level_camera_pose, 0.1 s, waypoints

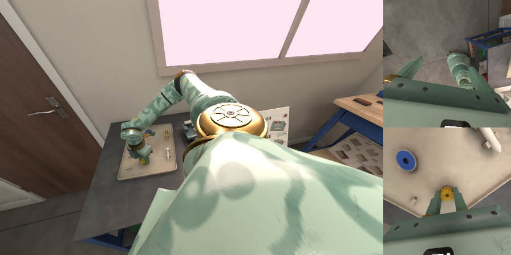R -243 568 371, 0 100 0, 91 0 -42, 29. L -495 168 -293, -1 100 0, 27 0 96, 110. Base. Head -74 42. Camera 592, 0 67 74, 100 0 0
R439642343500600500591500458029 L376542177499600500527500596110 B500500500 E500500

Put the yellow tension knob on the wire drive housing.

R442623345500600500591500458001 L376542177500600500527500596110 E502500
